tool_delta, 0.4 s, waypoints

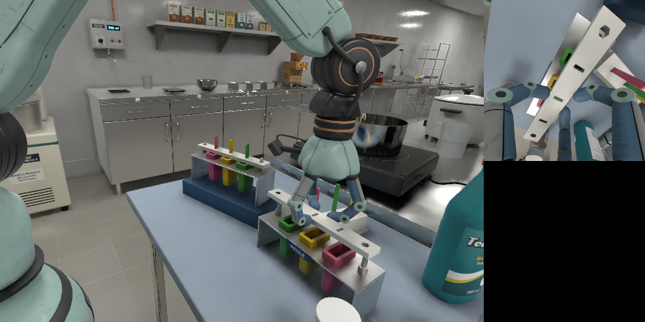R 145 260 409, 0 100 -1, 83 1 56, 33, tips 0 -31 133, 20 11 131, -17 10 132. Base. Camera 380, 1 36 93, 100 -4 0

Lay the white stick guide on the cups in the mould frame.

R498505507497502496485t500504498i500498500m501496498
